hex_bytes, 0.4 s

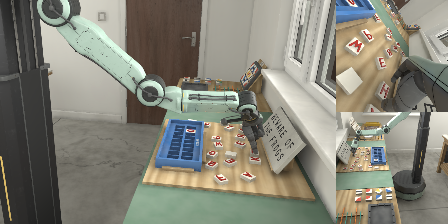R 379 559 1197, 34 94 -6, 21 -2 98, 33, tips 20 21 149, 19 92 150, 8 53 90, -13 49 79. Base. Camera 614, 1 33 94, 100 -3 0

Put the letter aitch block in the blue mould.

83681287F7FB8017F4B73800800800800800800800800800800800800800800800
